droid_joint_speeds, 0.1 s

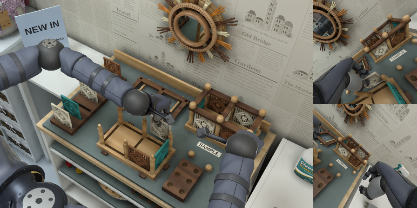R joints 83 75 -78 97 84 -59 8, 568 -397 1017, 1 0 -100, 96 26 1, 9, tips 15 30 124, 15 64 125, 6 44 74, -10 40 66, -21 39 59. L joints 84 -3 -93 80 46 -89 94, 562 -117 940, 3 1 -100, -99 -15 -3, 3, tips 15 -37 125, 24 -54 126, 6 -55 125, -10 -43 56, -22 -42 51. Torso joints 687. Base. Camera -23 -618 1931, 48 43 -76, 68 -74 1

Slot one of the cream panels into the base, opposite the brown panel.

[-0.01, 0.01, 0.00, -0.01, 0.01, 0.01, -0.02, 0.90, 0.000, 0.000, 0.000, 0.000, 0.000, 0.000, 0.000, 0.000, 0.000, 0.000, 0.000, 0.000, 0.000, 0.000, 0.000, 0.00, -0.02, 0.00, -0.02, 0.00, 0.00, 0.00, 1.00, 0.000, 0.000, 0.000, 0.000, 0.000, 0.000, 0.000, 0.000, 0.000, 0.000, 0.000, 0.000, 0.000, 0.000, 0.000, 0.000, 0.000, 0.000, 0.00]
